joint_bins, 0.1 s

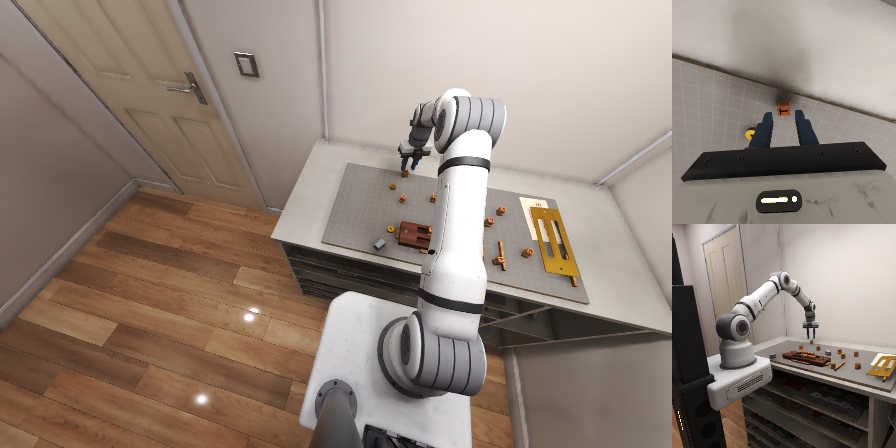R joints -5 56 69 0 56 -17, 737 60 920, 0 0 -100, 38 -93 0, 32. Torso joints 557. Base. Camera -9 168 1574, 52 14 -84, 26 -97 0

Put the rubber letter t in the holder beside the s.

128 128 128 128 128 128 74 128 128 128 128
